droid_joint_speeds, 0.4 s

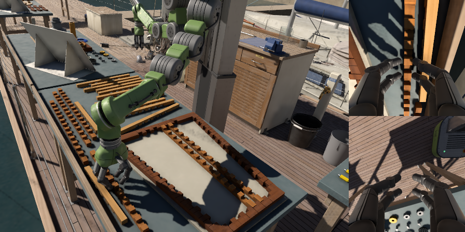R joints 72 -13 80 42 126 140 -36, 215 -606 86, 0 0 -100, 0 100 0, 23, tips 18 -19 146, 18 19 146, -18 19 146, -18 -19 146. L joints 45 46 15 29 144 111 -61, 504 613 23, 0 0 -100, 94 34 0, 23, tips 18 19 147, 18 -19 147, -18 -19 147, -18 19 146. Torso joints 734. Base. Camera 523 1207 633, -28 -80 -52, -96 28 7

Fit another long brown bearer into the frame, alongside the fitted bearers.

[0.00, 0.00, 0.00, 0.00, 0.00, 0.00, 0.00, 0.82, 0.000, 0.000, 0.000, 0.000, 0.000, 0.000, 0.000, 0.000, 0.000, 0.000, 0.000, 0.000, 0.00, 0.05, -0.05, -0.02, 0.02, -0.04, 0.03, 0.82, 0.000, 0.000, 0.000, 0.000, 0.000, 0.000, 0.000, 0.000, 0.000, 0.000, 0.000, 0.000, 0.000, 0.000, 0.000, 0.000]
